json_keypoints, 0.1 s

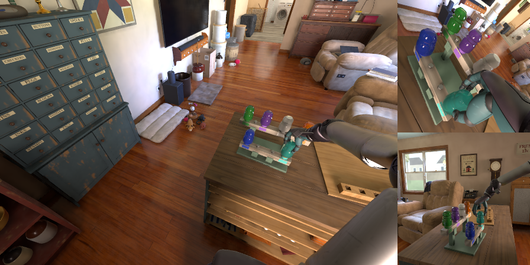R 659 -13 166, -1 -1 -100, 89 45 -1, 43, tips 16 16 125, 24 74 126, 6 75 126, -10 40 66, -21 39 59. Base. Camera 18 187 734, 66 30 -69, 41 -91 0
{"arm": {"points": [659.9, -11.2, 286.0, 630.9, -27.1, 166.4, 687.4, 1.6, 165.7], "thumb": [16.1, 16.2, 124.9], "index": [24.2, 74.2, 125.9], "middle": [6.3, 74.9, 126.2], "ring": [-9.7, 40.1, 66.1], "little": [-21.2, 38.8, 59.4]}, "base": [0.0, 0.0, 0.000]}

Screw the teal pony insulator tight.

{"arm": {"points": [660.1, -14.8, 288.9, 641.5, -27.9, 168.9, 679.5, -1.8, 169.0], "thumb": [16.7, 44.1, 117.3], "index": [22.7, 61.8, 122.3], "middle": [5.8, 61.9, 121.2], "ring": [-9.7, 40.1, 63.6], "little": [-21.2, 38.8, 57.4]}, "base": [-0.1, -0.2, 0.000]}
